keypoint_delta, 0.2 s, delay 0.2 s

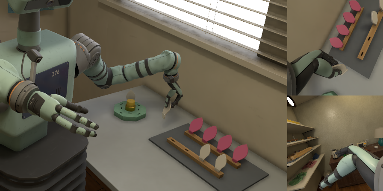R -70 404 669, 90 38 20, 28 -17 -94, 81, tips 13 -10 103, 18 89 104, 3 90 105. L 181 800 1486, -39 91 -17, -85 -42 -32, 3, tips 13 -31 105, 18 -46 105, 3 -46 105. Base. Camera 937, 4 46 89, 100 -9 0

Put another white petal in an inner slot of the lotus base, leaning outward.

R500500500 L444505577497501525492497515t500498500i500501500m500501499 B500500500
